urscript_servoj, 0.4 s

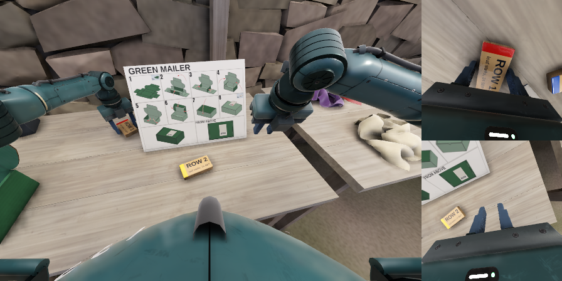R joints 90 45 -71 129 80 -102 79, 404 -149 948, 38 0 -93, 1 -100 0, 27. L joints 91 39 -106 51 100 -80 55, 597 377 794, 0 1 -100, 70 -71 -1, 66. Torso joints 277. Base. Head 0 46. Camera 110 -1 1206, 70 0 -72, -1 -100 0
servoj([1.5685, 0.7829, -1.2316, 2.2429, 1.3920, -1.7853, 1.3874]) # right
rq_move(193) # right
servoj([1.5954, 0.6815, -1.8416, 0.8823, 1.7431, -1.3901, 0.9597]) # left
rq_move(103) # left
set_torso([0.277])
set_base([0.000, 0.000, 0.0000])
set_head([-0.0059, 0.7991])

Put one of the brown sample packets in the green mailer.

rq_move(117) # left
set_head([-0.0077, 0.7989])
